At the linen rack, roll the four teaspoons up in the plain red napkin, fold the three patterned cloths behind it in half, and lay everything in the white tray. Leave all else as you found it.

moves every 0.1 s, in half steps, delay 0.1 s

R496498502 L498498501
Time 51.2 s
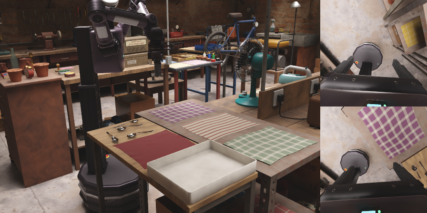C518 R490582660500600500504500400110e419496640 L493596737500600500504500400110e458485796

B499499501
B496496502
L496500502 B491493505
B487489507
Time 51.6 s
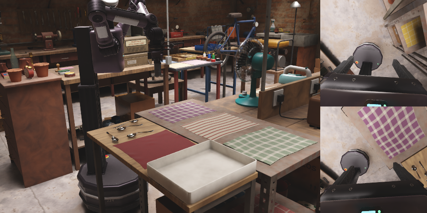C518 R490582660500600500504500400110e418496639 L493596737499600500504500400110e457485796

B483485510
B479481512
L498498501 B475478514
B471474516
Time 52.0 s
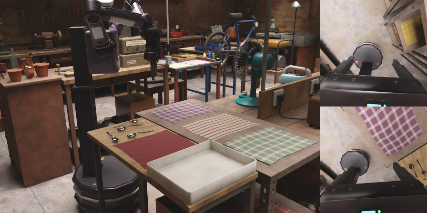C518 R484582655500600500508500400110e414496633 L485596732500600500508500400110e449485791

B468471518
B465469520
B462466522
B459463523
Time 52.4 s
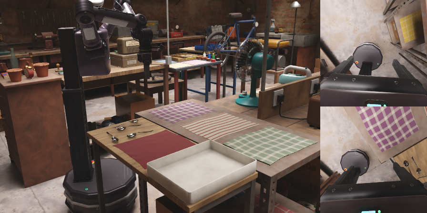C518 R476582646500600500513500401110e408496621 L472596723500600500513500401110e433485780

R498498501 B456461525
B454459526
B452457527
B451455528
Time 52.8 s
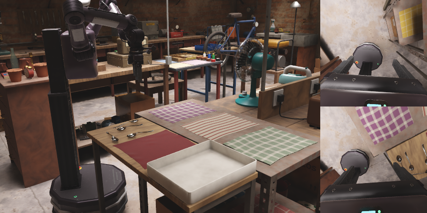C518 R465582634500600500521500402110e399496603 L455596710500600500521500402110e413485764

B449453530
B448452530
B447452530
B447452530
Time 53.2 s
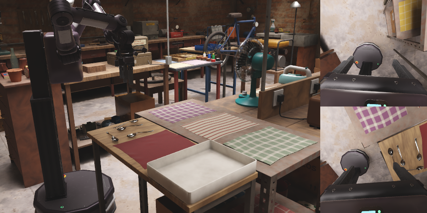C518 R454582618500600500530500405110e392496582 L437596693500600500530500405110e390485743

B447452531
B447452531
B447452530
B448452530
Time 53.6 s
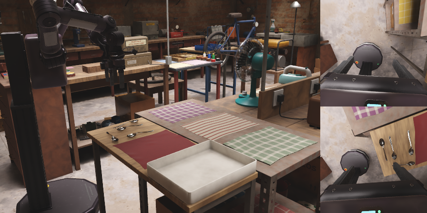C518 R444582601500600500539500408110e385495559 L419596674500600500539500408110e368485720

B449453529
B451455528
B453457527
B454459526
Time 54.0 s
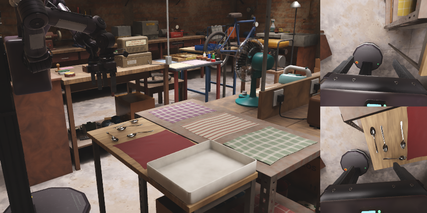C518 R436582583500600500547500412110e381495536 L405596653500600500547500412110e350485695

B456461525
B459464524
B463466522
B466469520
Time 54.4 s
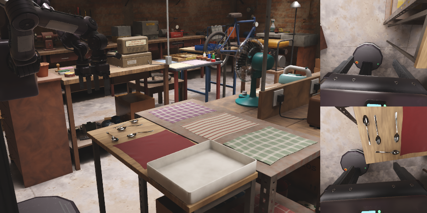C518 R430582568500600500554500416110e380495517 L394596636500600500554500416110e336485672

B468472518
B471475516
B476478514
B480482511
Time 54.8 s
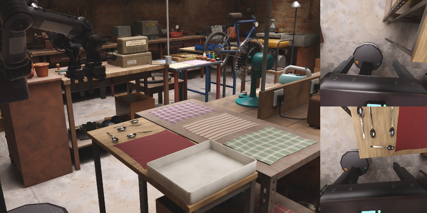C518 R427582557500600500558500419110e379495503 L388596623500600500558500419110e327485655

B483486509
B487489507
B492492505
B496496502
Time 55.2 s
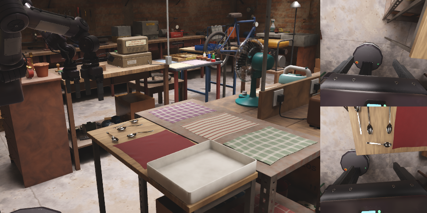C518 R426582552500600500560500420110e380495495 L385596617500600500560500420110e322485646

hold
hold
hold
hold
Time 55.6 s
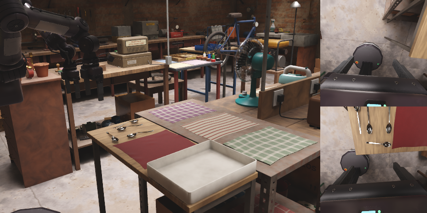C518 R426582552500600500560500420110e380495494 L385596616500600499561500420110e322485645

hold
hold
B500497500
B500492500
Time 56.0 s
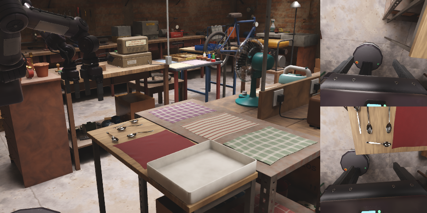C518 R426582551500600500560500420110e379496494 L384596616500600500560500420110e322485644

B501487500
B501482500
B501477500
B501472500
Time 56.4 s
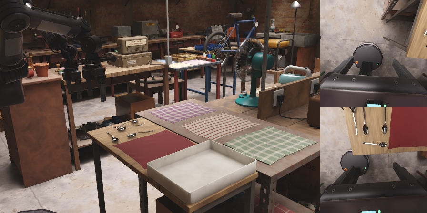C518 R430582547500600500560500420110e383496490 L389596611500600499561500420110e325485640

B502468499
B502464499
B502460499
B502456500
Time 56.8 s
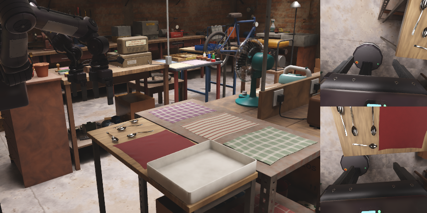C518 R440582535500600500560500420110e392496479 L398596600500600500560500420110e335485630

B502453500
B502450499
B502447499
B503445499
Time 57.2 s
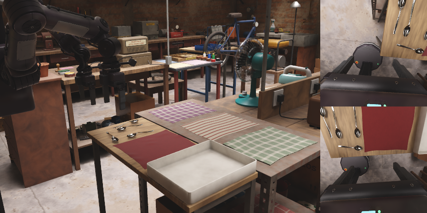C518 R454582518500600500560500420110e405496463 L412596583500600500560500420110e348485613

B503443499
B503442499
B502441500
B502441500
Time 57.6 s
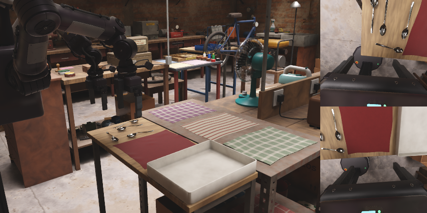C518 R470582498500600500560500420110e421496443 L429596563500600500560500420110e364485594

B503441499
B503441499
B503441499
B503442500
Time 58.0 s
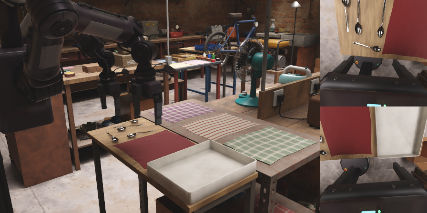C518 R487582477500600500560500420110e437495422 L446596542500600500560500420110e381485574

B502444499
B502447499
B502450499
B502452500
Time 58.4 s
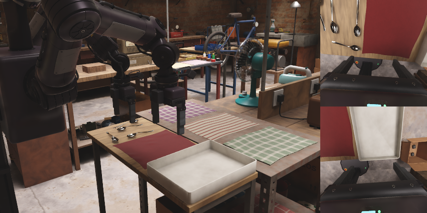C518 R502582457500600500560500420110e453495403 L461596522500600500560500420110e397485554

B502455500
B502459500
B502463499
B502467499
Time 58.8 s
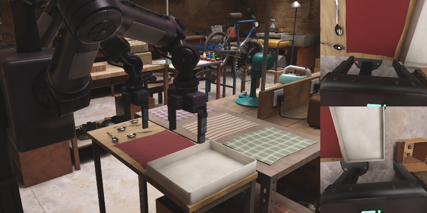C518 R515582442500600500560500420110e466495387 L474596507500600500560500420110e410485538

B502471500
B501476500
B501480500
B501485500
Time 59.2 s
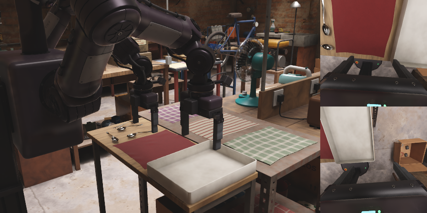C518 R522582433500600500559500420110e474495377 L482596498500600500560500420110e418485528

B500491500
B500496500
hold
hold
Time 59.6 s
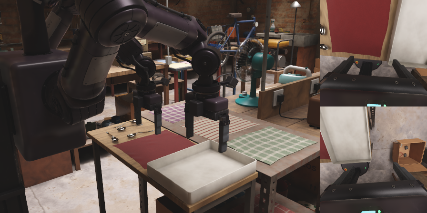C518 R525582430500600500559500420110e477495373 L484596495500600500560500420110e421485525

hold
hold
hold
R497494499 L497494499
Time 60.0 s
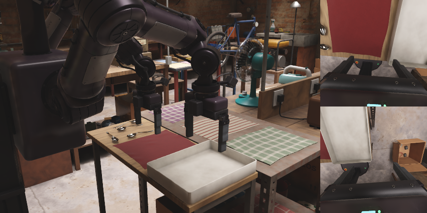C518 R525582430500600500559500420110e477495373 L484596495500600500560500420110e421485525

R496484500e504486503 L496486502e502488499
R496472502e504474503 L496474502e504476500
R496464502e504464503 L496464502e504466500
R496456500e502458504 L497456499e502462499
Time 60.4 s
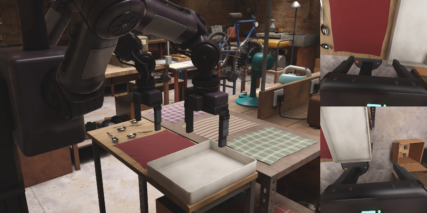C518 R525577430500600500559500420110e477493373 L484592496500600500560500420110e421482525

R497446499e500454504 L497446499e497456499
R497450499e502456504 L496452500e499458498
R496454500e502458504 L496456500e502460499
R496460502e504460503 L498460501e505464497
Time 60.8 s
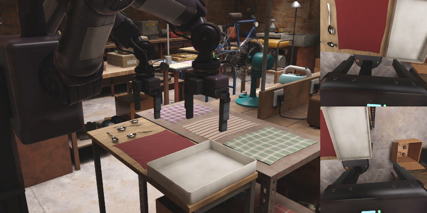C518 R524567430500600500559500420110e476483373 L484581495500600500560500420110e420472525

R498460501e504460503 L498460501e504464498
R497462499e505462502 L496464500e504464500
R497460499e504460503 L496460500e504462500
R496458500e504458503 L497458499e504462498
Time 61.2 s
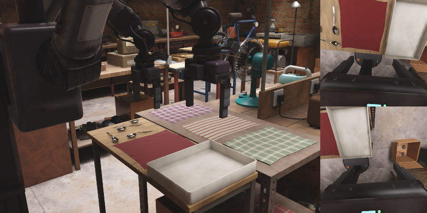C518 R525558430500600500559500420110e476474373 L484573495500600500560500420110e420463525

R496458500e504460503 L497458499e504462498
R496458500e504460503 L496458502e504462498
R496460502e504460503 L496460502e504462498
R496458502e504460503 L496460500e504462498
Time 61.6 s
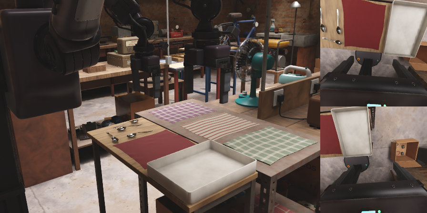C518 R525549430500600500559500420110e476465373 L484563496500600500560500420110e420454525

R497458499e504460503 L497460499e504462498
R497460499e504460503 L498460501e504462500
R496460500e504460503 L496460502e504462500
R496462500e506460503 L496462500e506464499
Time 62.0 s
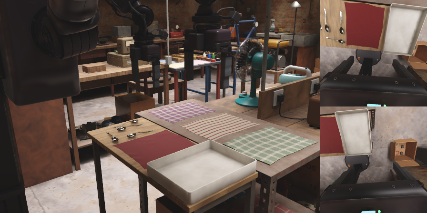C518 R525540430500600500559500420110e476456373 L484555495500600500560500420110e420445525

R496472502e510464501 L496472500e511468499
R496484502e508478502 L496486500e510482497
R497494499
L498498501
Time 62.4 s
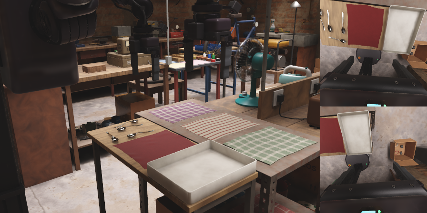C518 R525535430500600500559500420110e477449373 L484550495500600500559500420110e422438525

hold
hold
hold
hold
L499500498499498498500
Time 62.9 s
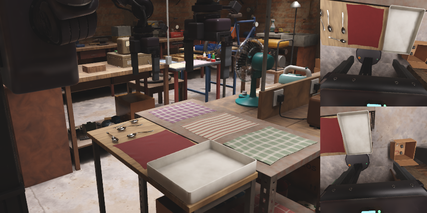C518 R525535430500600500559500420110e477449373 L484550495500600500560500420110e421438525

L504506495498496496500
L510512492498492492500
L516516491496488489500e518518520
L518518488493484488500e523524529
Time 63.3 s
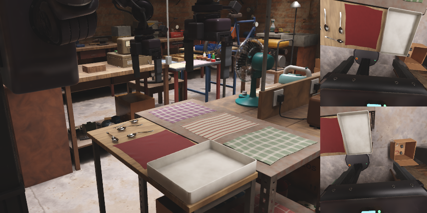C518 R525535430500600500559500420110e477449373 L486552494504600498563496423110e423439525

L524522485491480484500e524528530
L530524484491476480500e526534531
L532524483490472478500e528540535
L534526483487468477500e529546536
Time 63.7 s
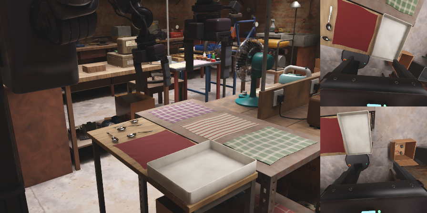C518 R525535430500600500559500420110e477449373 L493557491518598494574483435110e427445532

L537526484485464476500e528552539
L538522486484460475500e529560541
L538520490483458473500e528566542
L537518496480456472500e525572541
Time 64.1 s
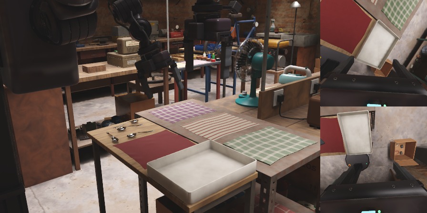C518 R525535430500600500559500420110e477449373 L502563487537592491584462462110e433457541

L533516502480452472500e522578540
L531512510479450470500e519584538
L528510514479450470500e513588536
L524508523477448471500e508592532
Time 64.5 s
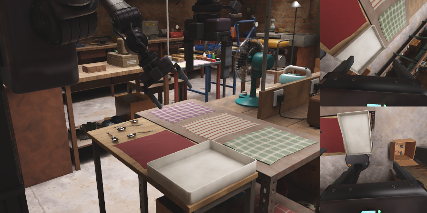C518 R525535430500600500559500420110e477449373 L510567489559581495581441501110e438473550

L517506532479448470500e504594528
L511504537481450469500e496590523
L503502539481452469500e494590522
L497502545482452471500e488590516
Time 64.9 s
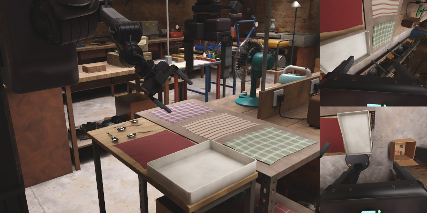C518 R525535430500600500559500420110e477449373 L513569496574566510558429540110e438494557

L490502549485454472500e484590513
L485500547486458471500e479584507
L479500546489462472500
L476498543492466473500
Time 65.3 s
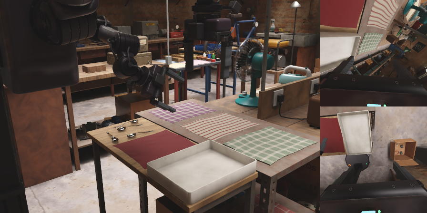C518 R525535430500600500559500420110e477449373 L511570506580552529525426563110e434514560

L475498541493468474500
L473496538494472476500e476554497
L472496532495476478500e478546494
L473496526497480481500e481538494
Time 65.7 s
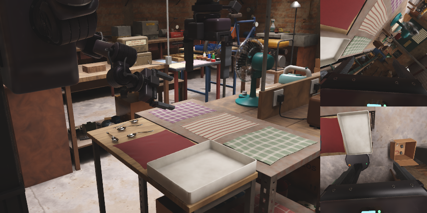C518 R525535430500600500559500420110e477449373 L506570515580539545496428570110e428529560

L476498522498484485500e481532494
L478496519499488487500e484526495
L481496515499490489500e489522497
L487498509500494491500e495512496
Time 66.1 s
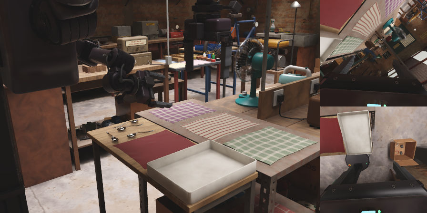C518 R525535430500600500559500420110e477449373 L501569520579531553480431569110e423537559

L492498507500496496500
hold
hold
hold
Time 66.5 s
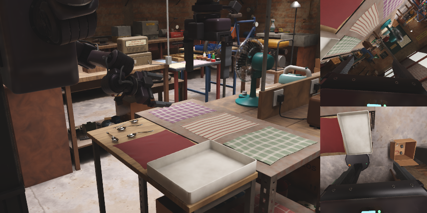C518 R525535430500600500559500420110e477449373 L500569521578529555476432569110e421539559

hold
L495498498
L493496499
hold
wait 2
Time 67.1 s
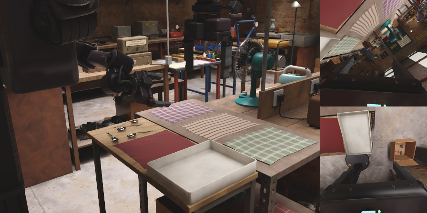C518 R525535430500600500559500420110e477449373 L500569521578529555476432569110e421540559

L496500500499500498500
L496500497491496496500
L499502494478490494500
L500506488462480489500
L500508484446472482500
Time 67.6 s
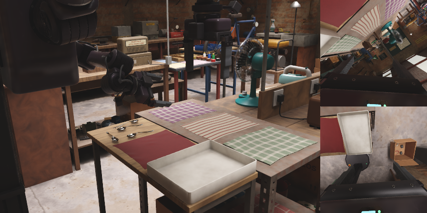C518 R525535430500600500559500420110e477449373 L500569520577531556472438573110e420540558

L499510482433462478500
L500512484420452475500
L502514487410442470500
L504518495405430468500
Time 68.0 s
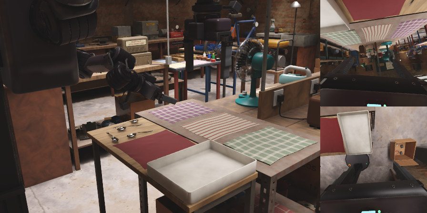C518 R525535430500600500559500420110e477449373 L501572517566548557442485580110e416549553

L502522508400420468500
L498526522399410466500
L494532535403400469500
L485544552409392472500
